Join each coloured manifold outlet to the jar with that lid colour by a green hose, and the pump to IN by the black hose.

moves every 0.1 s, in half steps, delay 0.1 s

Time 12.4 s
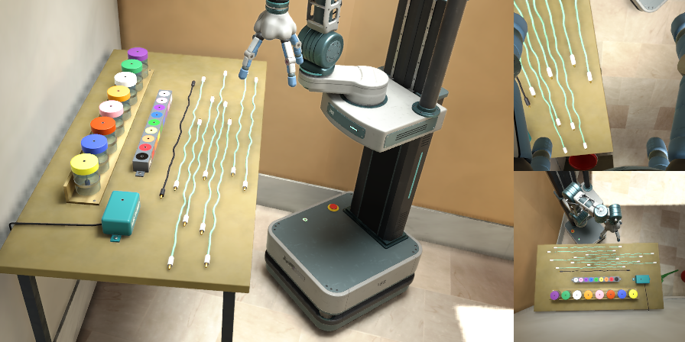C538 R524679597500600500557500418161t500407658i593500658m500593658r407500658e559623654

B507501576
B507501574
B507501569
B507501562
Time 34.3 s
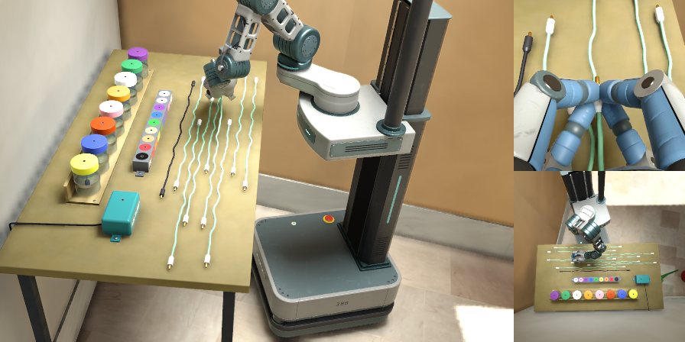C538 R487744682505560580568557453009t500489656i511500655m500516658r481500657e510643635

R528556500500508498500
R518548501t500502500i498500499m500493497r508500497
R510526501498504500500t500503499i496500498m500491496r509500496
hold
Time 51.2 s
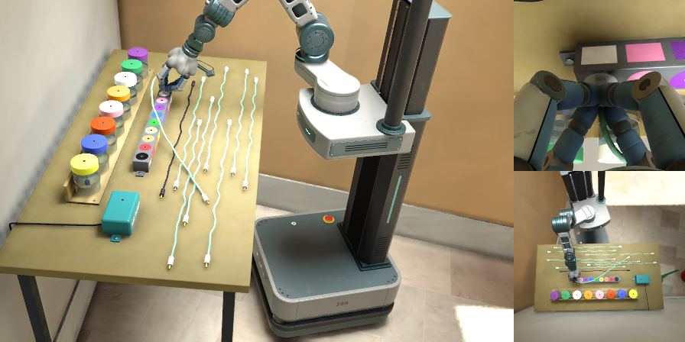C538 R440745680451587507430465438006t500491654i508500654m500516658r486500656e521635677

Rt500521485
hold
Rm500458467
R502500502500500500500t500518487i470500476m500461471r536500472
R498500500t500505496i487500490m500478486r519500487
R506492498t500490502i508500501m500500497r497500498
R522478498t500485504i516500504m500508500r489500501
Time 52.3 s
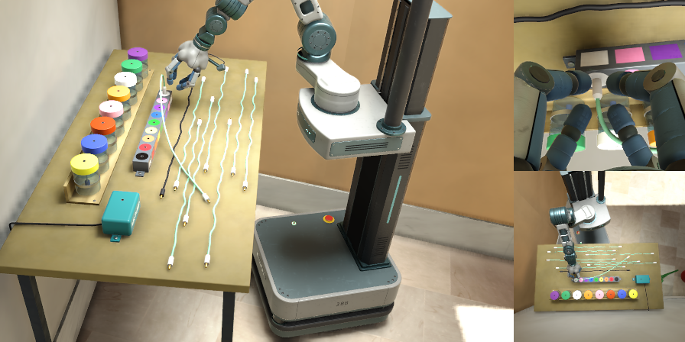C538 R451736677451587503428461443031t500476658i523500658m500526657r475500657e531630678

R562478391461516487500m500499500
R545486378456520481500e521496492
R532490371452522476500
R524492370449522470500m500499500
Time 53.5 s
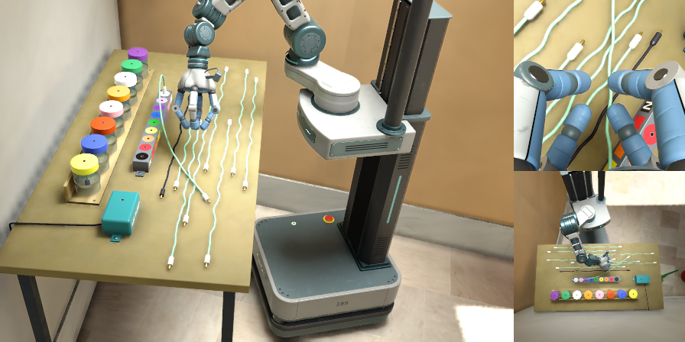C538 R470732601503581441401510509030t500476658i525500658m500525658r475500658e517633665

R512528371477510444500e394576432
R514538374482508447500
R516546394487506459500
R514548425492504473500
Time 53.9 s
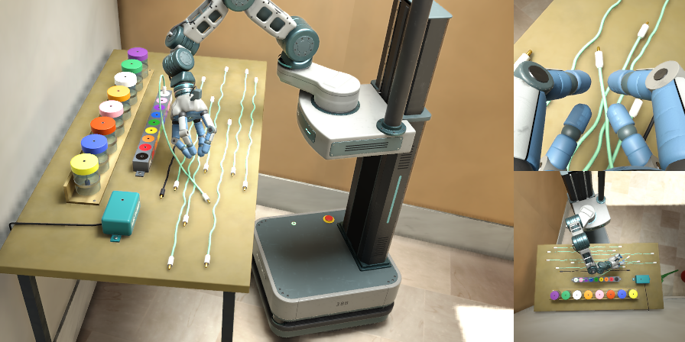C538 R473737575527565430413548511030t500476658i525500658m500525658r475500658e495647651

R511536459495502484500
R505518484
hold
hold
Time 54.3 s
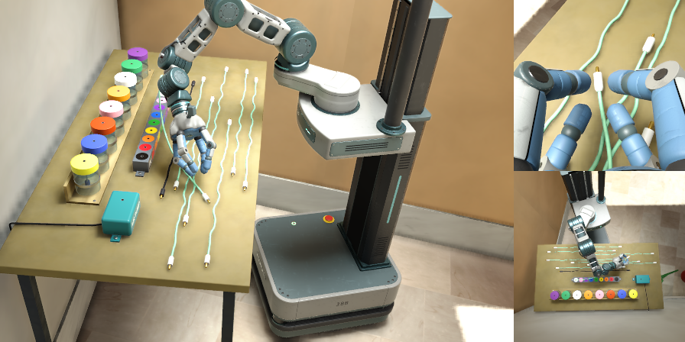C538 R475743567533560427418557510030t500476658i525500658m500525658r475500658e487657643

R509514481500496500500
R517526461500492500500
R522538448500488500500
R522542450498488502500
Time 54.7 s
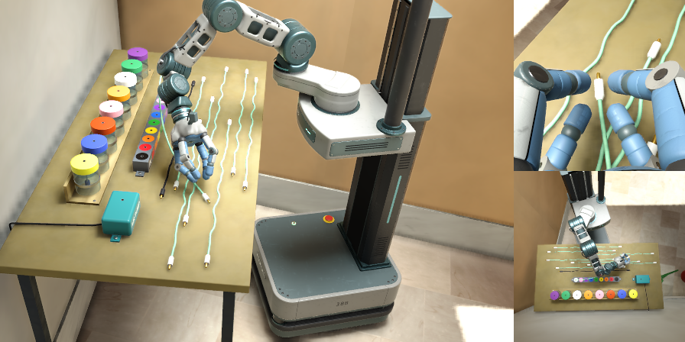C538 R477747562536560429418557507030t500476658i525500658m500525658r475500658e486659640

R517540465
R510536479500498500500
R504526494
R500518498
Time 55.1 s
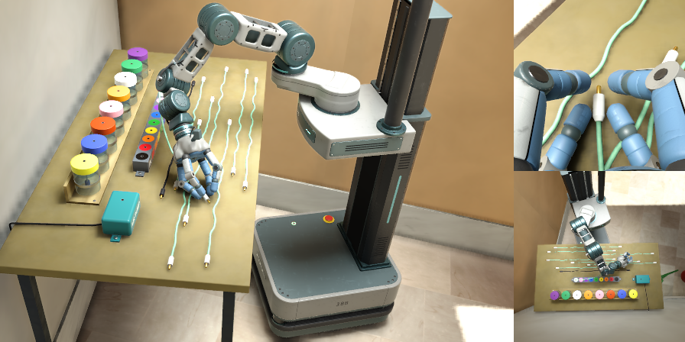C538 R480755555539560430418557503030t500476658i525500658m500524658r475500658e484665632

Rm500501500
hold
Rm500503501r497500501
Rm500504502r496500502
Rm500505502r495500502
R500510500t500511500i489500500m500492501r508500501
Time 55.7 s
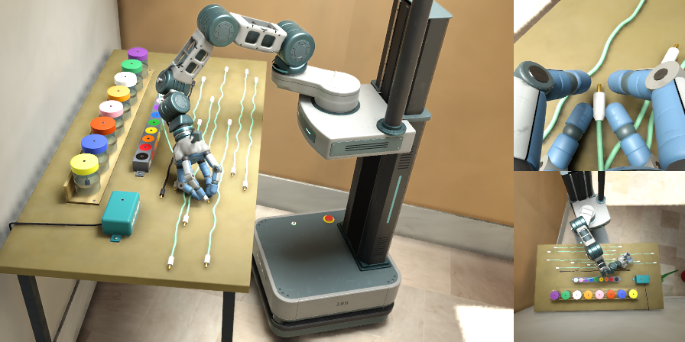C538 R480755555538560430417556503027t500476658i525500658m500522656r478500656e483666632

R500512500t500504498i495500498m500498499r502500499
R502512500t500507497i490500496m500492497r508500497
Rt500506497i490500495m500490496r510500496
R502508500
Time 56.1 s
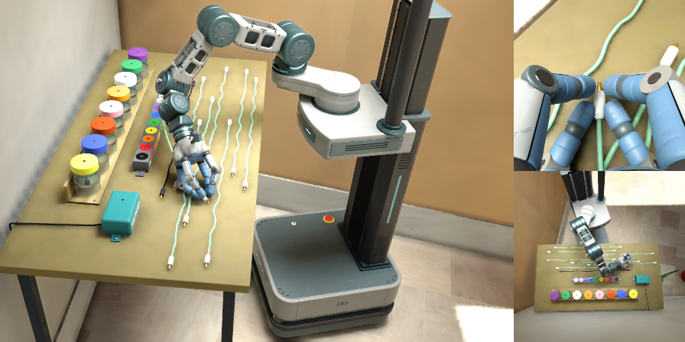C538 R479756555538560430417556503018t500482656i517500656m500519656r482500656e483667632

R502502500
R502492500
R504476500i498500500
R500456504m500490496
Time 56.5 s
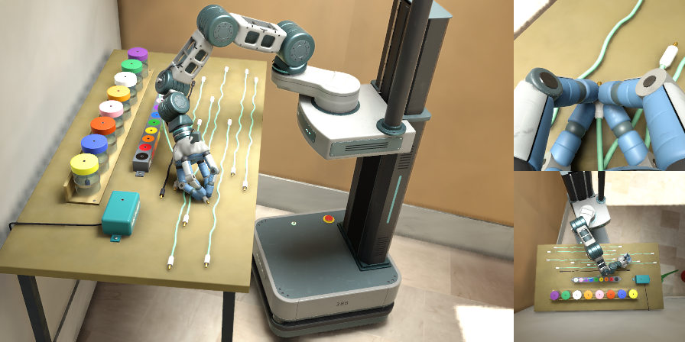C538 R479756555538560430417556503012t500487655i511500653m500518657r482500657e483666632

R495436510e518466523
R493440513
R497466508
Rt500498501i504500501m500496498r504500498
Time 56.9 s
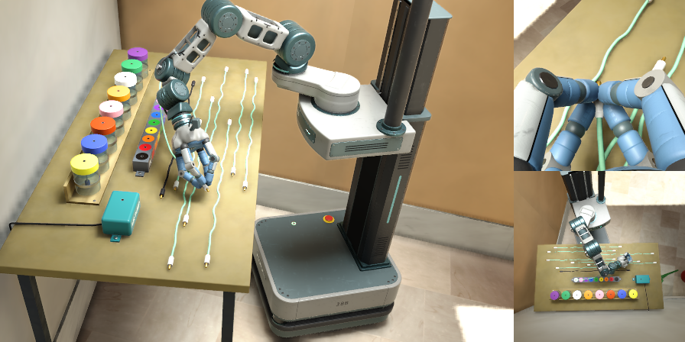C538 R479745557538560430417556503012t500487655i510500654m500518657r482500657e486660635

hold
Ri503500501
Rt500502499i497500499m500491496r509500496
Rt500503499i495500498m500490495r510500495
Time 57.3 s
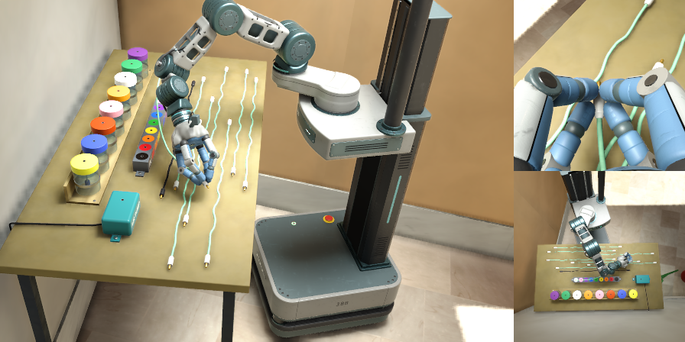C538 R479744557539560430418557503014t500485656i514500655m500519658r481500657e487659635

hold
R496486504
R493466513500500502500t500497501i503500501m500496498r504500498
R483446533503500510500
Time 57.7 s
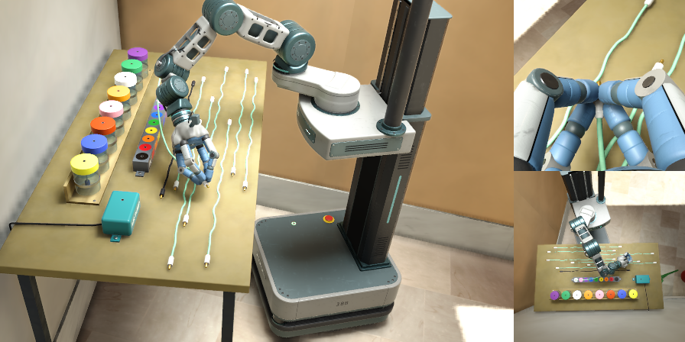C538 R479743557539560430418557503011t500488655i511500654m500518657r482500657e487659636

R471432559506498520500t500498501i502500501m500495498r505500498
R462428583507496532500t500503499i496500499m500490496r510500496
R458434598509496539500i496500498
R456442608514494545500
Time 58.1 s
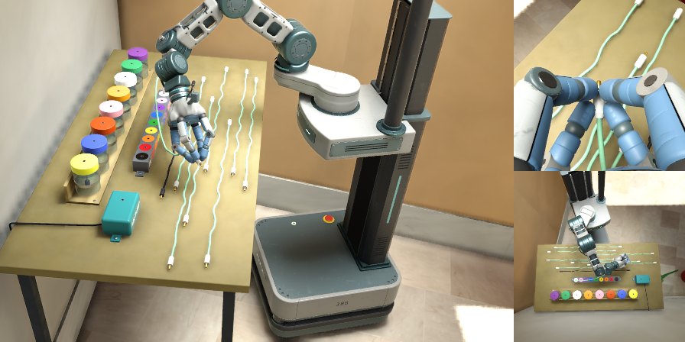C538 R473730568531567432411545504014t500486656i512500655m500518657r481500657e494647645

R457448612518492547500
R461452613520490551500t500498501i503500502m500496498r504500498
R463454615522488552500
R463456615526486552500i502500501m500495498r505500498
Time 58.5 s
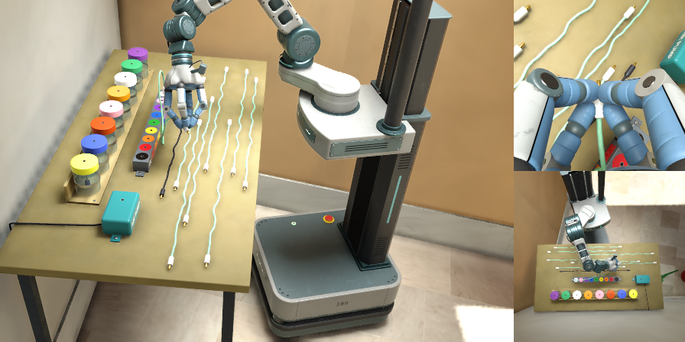C538 R464719591509581441401512502012t500487655i511500654m500518657r482500657e510635659

R461460615528484552500t500502499i497500498m500490496r510500496
R457466616532484550500t500503498i495500497r508500496e578478542
R455468618534484549500t500498501i504500502m500503502r497500502
R453472616536484545500i503500502m500503501r497500502
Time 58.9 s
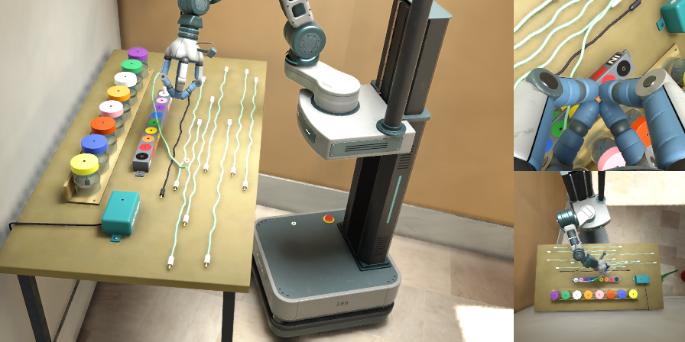C538 R455711616482589458403476490006t500487655i511500654m500512655r488500655e528628669

R449478614538482543500t500500501i500500501m500499500r500500501
R441486611539484539500t500504498i494500497m500493497r506500497
R435492611539484537500t500499501i502500501m500502501r499500501
R428502606539486531500t500499501i501500501m500501501r499500501
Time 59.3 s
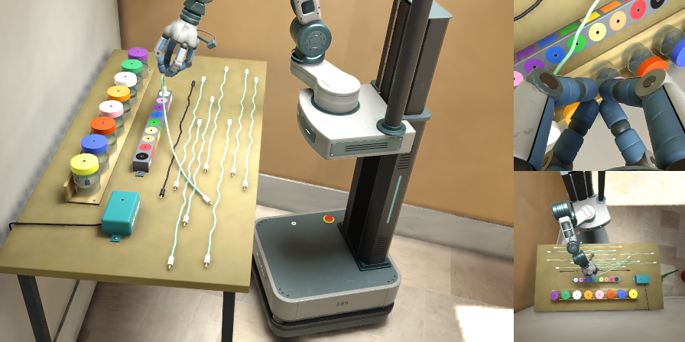C538 R445706641459588477417453470007t500486656i512500655m500512656r487500656e537626673

R420514601538486529500t500502499i496500498m500497498r504500498
R411526591538488525500t500499500i502500501m500502501r499500501
R406538584536490521500t500502499i498500499m500497499r503500499
R409552569529492518500t500504498i494500497m500493497r507500497
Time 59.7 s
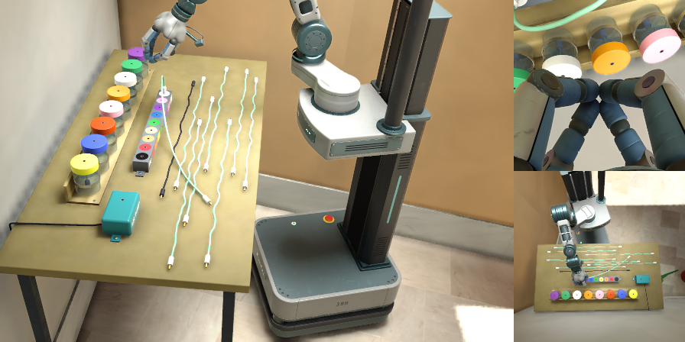C538 R429708663443582495431449449007t500486656i512500656m500513656r488500656e532627674

R418564555525494514500e426544498
R441564535517496509500t500503499i495500498m500495497r505500497
R465554517508498505500t500499501i500500501m500499500r500500499
R484536505t500497502i504500502m500503502r497500502
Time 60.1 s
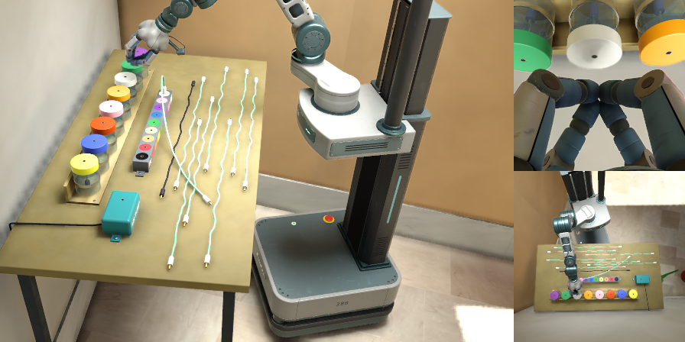C538 R413719675437577506438454436004t500488655i511500655m500511655r489500656e518635674

Rt500499500i501500500m500500501r501500500
Rt500499501i501500501m500501501r498500501
Rt500501500i498500500m500498499r501500500
Rt500504498i493500497m500493496r506500497
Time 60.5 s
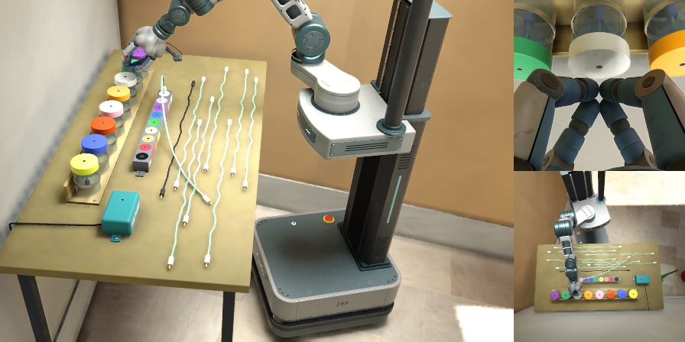C538 R411724676435576507439454436008t500486657i513500657m500513657r487500657e515637674

Rt500500501i500500501m500501501r499500501
Rt500499501i502500501m500502501
Rr498500501
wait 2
R527498492498500498500t500492500i508500500m500508500r491500500
R559498481492502497500t500489500i511500500m500511500r489500500
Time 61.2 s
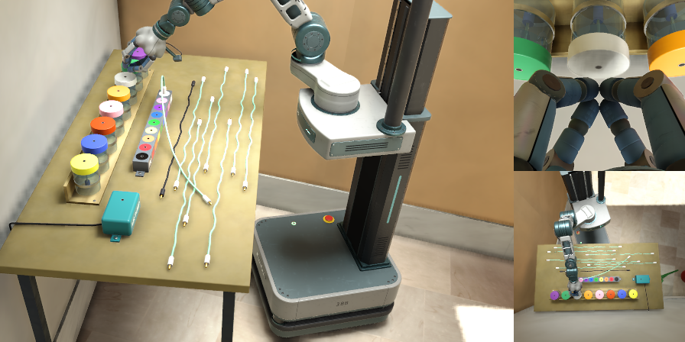C538 R411724676436576506439454436009t500486658i514500657m500514657r486500657e515637674

R592494469483504493500
R611494457475506490500
R620498444469508484500
R619500432464510479500
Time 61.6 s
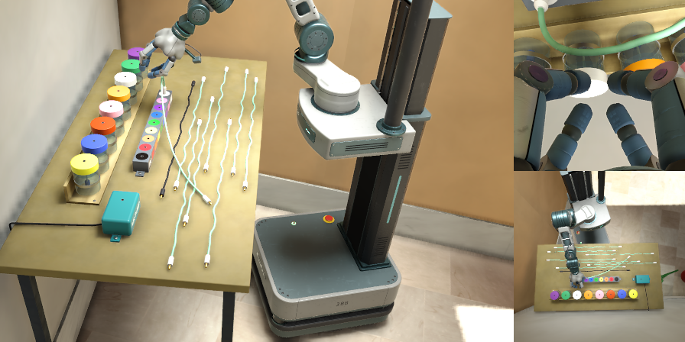C538 R431723668439579498434449445030t500475658i524500657m500524657r476500657e527631675

R608504419462512471500
R597508408459512465500
R582512395459512461500
R567514384458514457500
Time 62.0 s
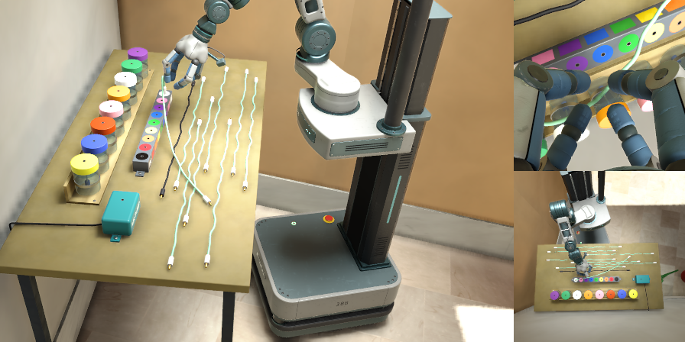C538 R452724651455587480420450465031t500475658i525500657m500525657r475500657e539626676

R548516374460514451500e452516482
R534518369464514445500
R526518368467514440500
R517518364469512438500
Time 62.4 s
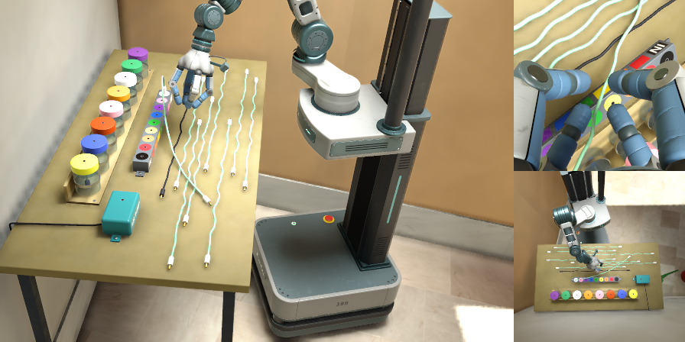C538 R463728625482590459404475486031t500475658i525500657m500525657r475500657e531628672

R515520364471510438500
R513522365475510438500
R515524364479508437500
R517528364483506439500
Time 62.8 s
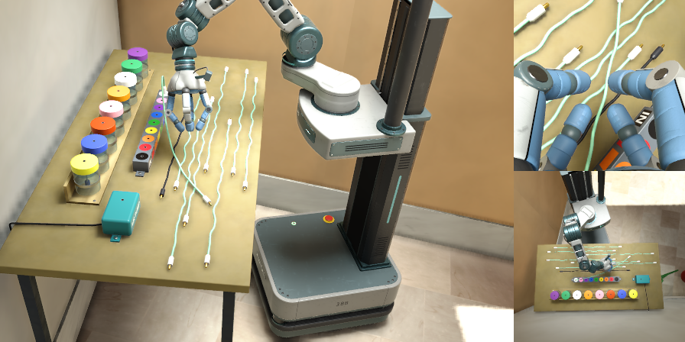C538 R466731596516581443401516495031t500475658i525500657m500525657r475500657e508638661

R520536370486504445500
R521544380488502451500
R519550408491502465500e435592433
R517548440494502478500
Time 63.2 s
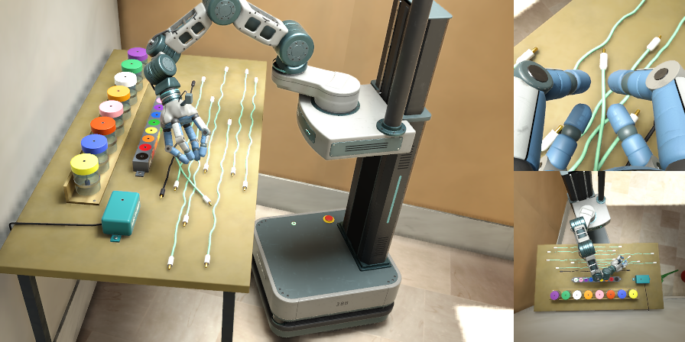C538 R471739570543564436414551494031t500475658i525500657m500525657r475500657e485655643

R512528473497502490500
hold
R498502498
hold
